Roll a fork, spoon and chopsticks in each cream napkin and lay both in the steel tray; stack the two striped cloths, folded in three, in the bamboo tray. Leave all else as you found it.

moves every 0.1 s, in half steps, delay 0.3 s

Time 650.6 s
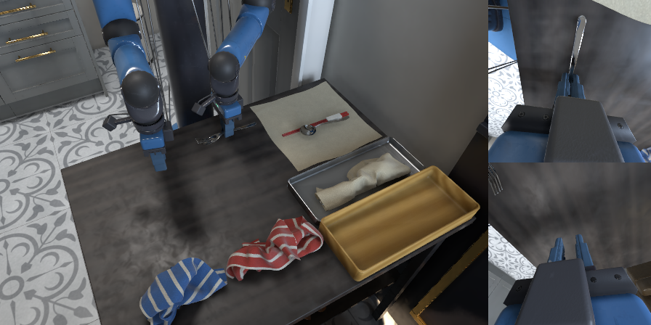C550 R449682403500600500520500402024e422636477 L490700448500600500546500411006e514637524

L505488493
L509488486
L512486479
L516486476
L519486473
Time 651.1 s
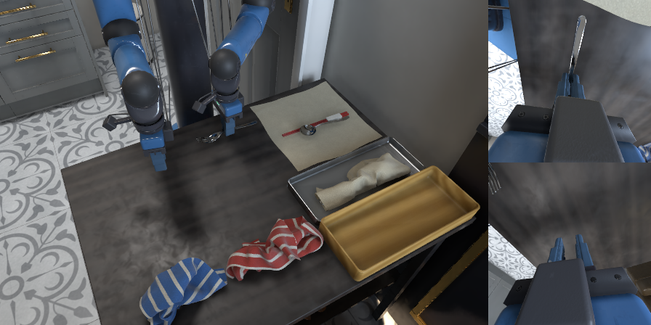C550 R449682403500600500520500402024e422636477 L491697447500600500546500411006e513637523

L523488473
L527488474
L536488478498500499500
L546488481
L554488482
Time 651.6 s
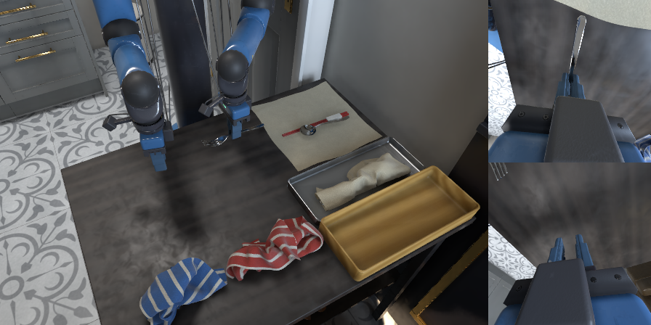C550 R449682403500600500520500402024e422636477 L495694440500600501546501411006e513636518

L558490484
L560492489
L560492493
L562494505
L566496519
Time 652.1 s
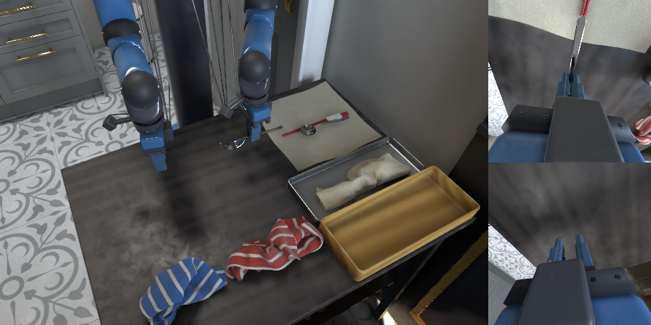C550 R449682403500600500520500402024e422636477 L510691435500600500546500411006e515636515

L566498529
L567498532
L566498534
L566498534500498500500
L569498533
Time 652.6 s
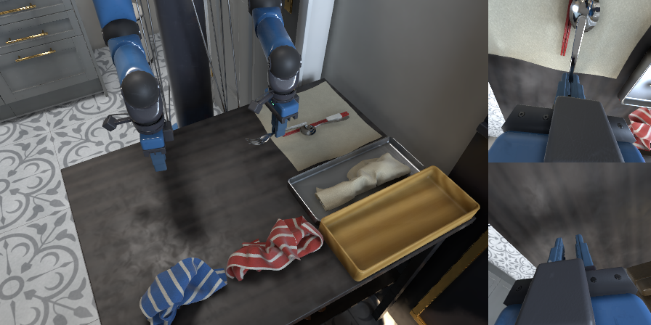C550 R449682403500600500520500402024e422636477 L528690438500600500546500411006e518636517

L569498533
L567498532
L564498533
L561500532
L553502529
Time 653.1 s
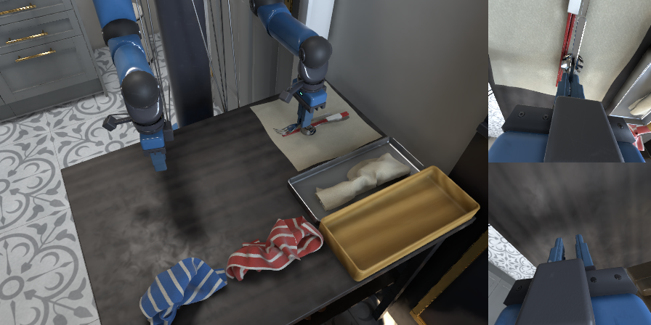C550 R449682403500600500520500402024e422636477 L547690448499600499546500411006e519637522

L536508522
L520514514
L508518507
L500518504500498500500
L497518501
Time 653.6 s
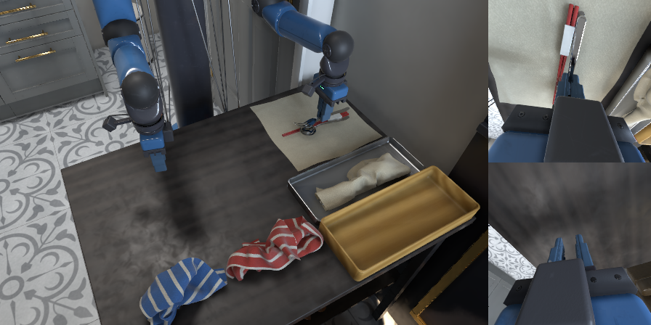C550 R449682403500600500520500402024e422636477 L560691454500600499546500411006e521637524

L497518503
L497510501
L497506501
hold
hold
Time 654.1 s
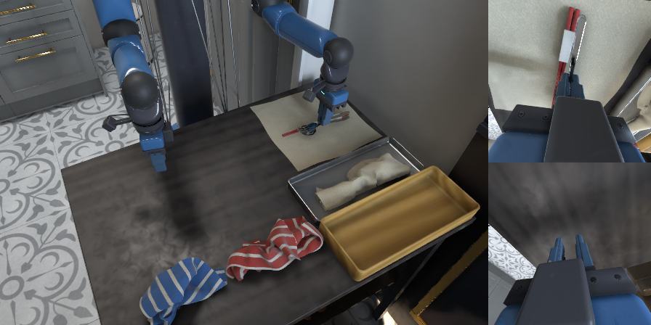C550 R449682403500600500520500402024e422636477 L561696454500600500547500412006e521637524

hold
L499500502500500500511
hold
hold
L497500501
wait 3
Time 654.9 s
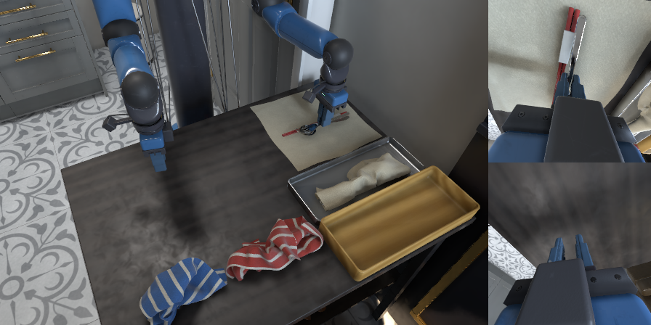C550 R449682403500600500520500402024e422636477 L561696454500600500547500412016e521637524

hold
L497486501
L499470502
L504466501
L511470498
L525476490
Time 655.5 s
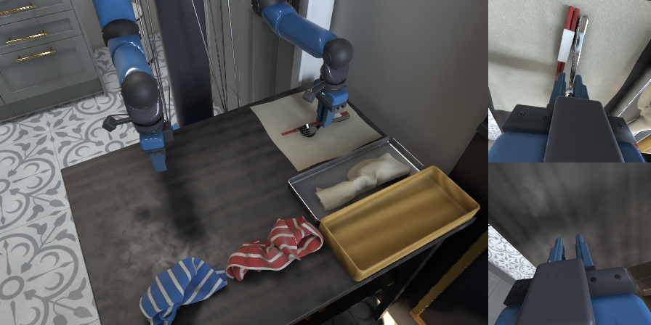C550 R449682403500600500520500402024e422636477 L561695454500600500547500412017e521637524

L537482482500502500503
L548486476
L550488474500502500505
L547490477
L539492481
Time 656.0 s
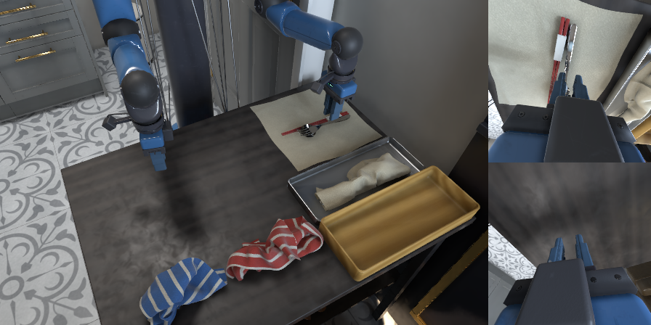C550 R449682403500600500520500402024e422636477 L565688453500600499547499412017e524636520

L528494487
L515496493
hold
hold
hold
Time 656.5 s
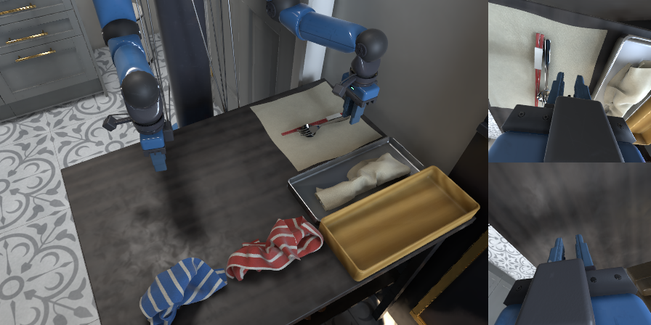C550 R449682403500600500520500402024e422636477 L578686447500600499546500411022e531634512

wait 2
L497500497502502501500 B500500502
L495500490 B499500505
L493498484500504500500 B499499508
L490498481 B499499510
L486498475500506500500 B498499513
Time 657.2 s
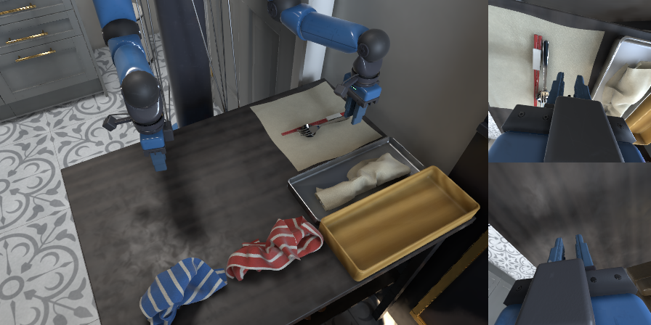C550 R450682403500600500521500402024e422636477 L579686447500600500545500411022e532634511

L484500470500508500500 B497499516
L483500467498508499500 B497498518
L481498463498508499500 B498498520
L479498460500508500500 B497498521
L479500459500508500500 B497499522
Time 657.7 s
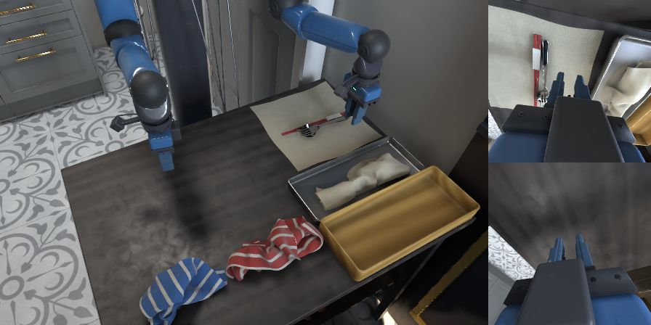C550 R455682403500600500525500403024e423636476 L578686446500600500545500411022e532633511

L479500461500508500500 B497498522
L479498462500508500500 B497498522
L480498462500508500500 B497498521
L480498462500508500500 B497499520
L482500467500508500500 B498499519
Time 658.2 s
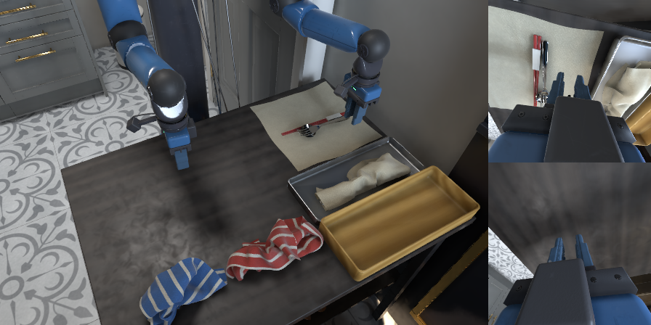C550 R463682405500600500533500405024e427636474 L579686446500600500545500411022e533631512

L485500470499506502500 B498499517
L487500475499506502500 B498499514
L490500479 B498499511
L491498485498504499500 B499499509
L494498491 B499499506
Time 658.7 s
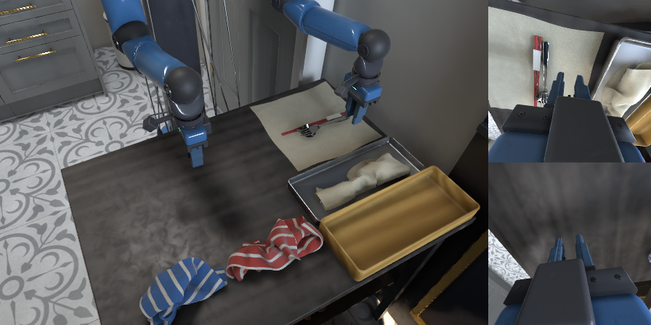C550 R472682406500600500540500408024e430636473 L579686447500600500546500411022e534628513

L498500496
hold
hold
hold
L502500501
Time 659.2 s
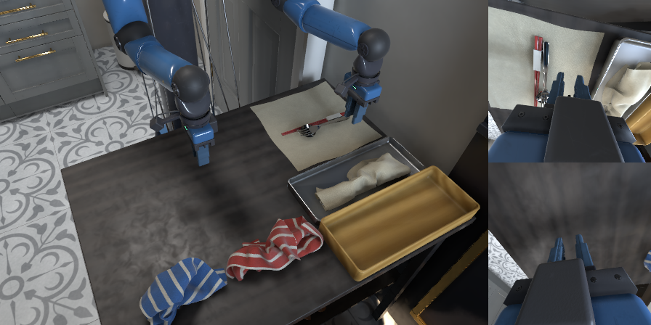C550 R475682407500600500542500409024e431636473 L579685447500600500545500411022e534627513

L505500503 B500498500
L510498507 B499494500
L514498507 B499491500
L516498508 B499489500
L521498512 B498488499
L525500512 B498486499
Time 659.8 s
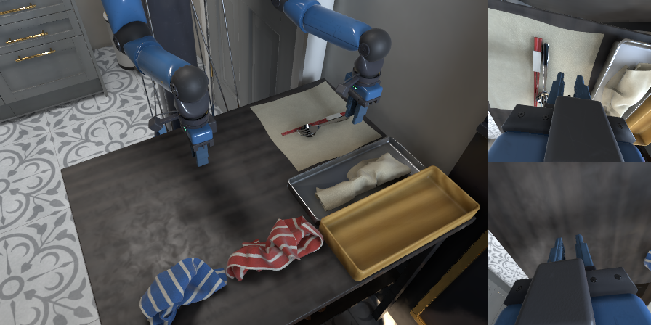C550 R474682407500600500542500409024e430636472 L579686447500600499545500411022e533627513

L527500513 B498486500
L526498515 B499486500
L523498513 B498487499
L521500512 B499488499
L518500510 B499490500
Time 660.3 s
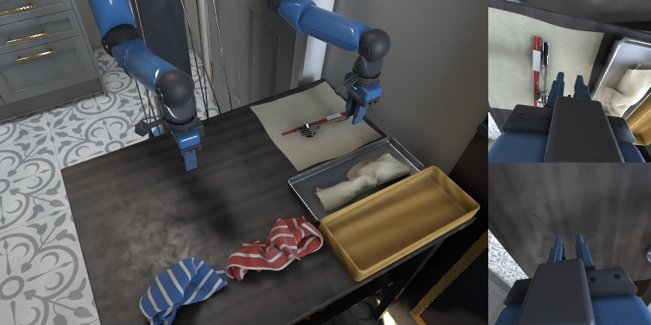C550 R467682403500600500542500409024e423636469 L579686447500600499545500411022e530626510

L514500507 B499493500
L511500505 B499495500
hold
hold
hold
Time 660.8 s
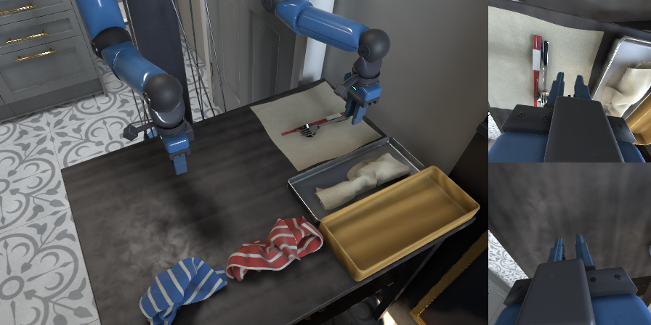C550 R461682400500600500542500409024e418636466 L579686447500600500545500411022e527626508

hold
hold
hold
R539504510502500497500 L523506501505500489500
R579506519504498491500 L548514504511500476500
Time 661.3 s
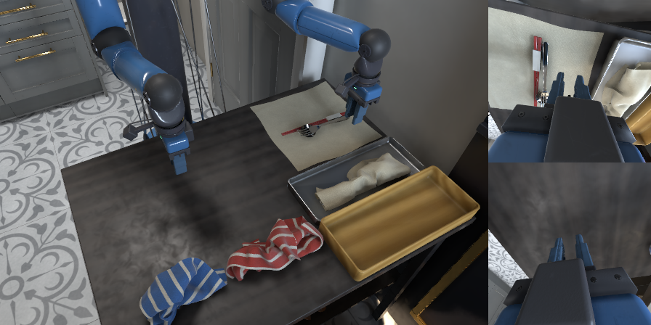C550 R461682401500600500542500409024e417636466 L579686447500600500545500411022e526626507

R594508522505498489500 L558516503513500473500
R594508522505500489500 L559516501515500474500
R593506524505500489500 L552516501514500476500
R590506524505498489500 L543514500511500476500
R591508523505498489500 L531516501507500483500
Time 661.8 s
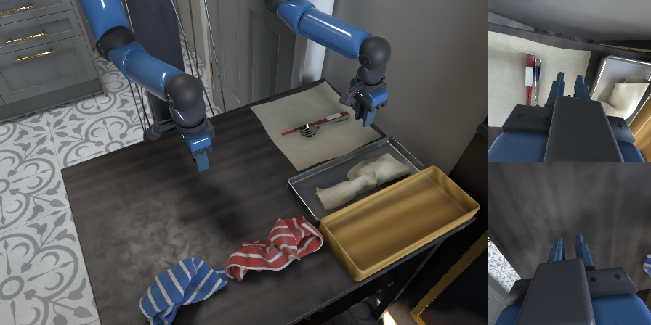C550 R477684404506600503543500410024e422635464 L589689447516598508545500411022e528624505

R591508523505498489500 L518518502504500491500
R593506524505500489500 L509520504
R593506524505500489500 L503520502
R591506523505498489500 L502520501
R591506523503498488500 L500516500
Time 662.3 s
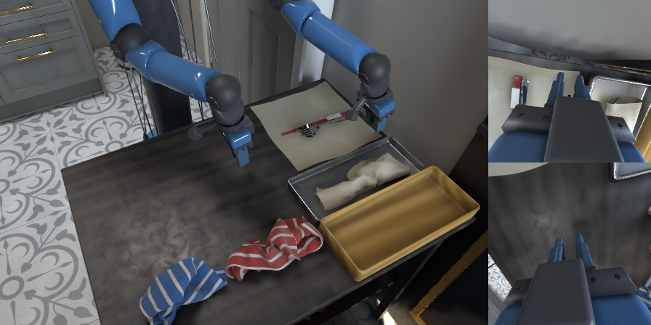C550 R502686411515599508544501410024e432631459 L598693448530594516545500411022e531620499

R591506523503500488500 L500510500
R589508521505500489500 L500504500
R583508520505498489500 L502502501
R573510518504498491500
R551514510503500492500 L500500500
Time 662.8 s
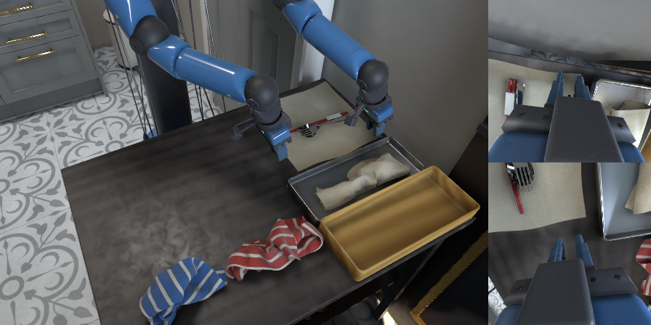C550 R528688417525596512545500410024e446625455 L598698448530594515545500411022e532618498

R530518506
R514522500
R507524497
R504522498
R503520499
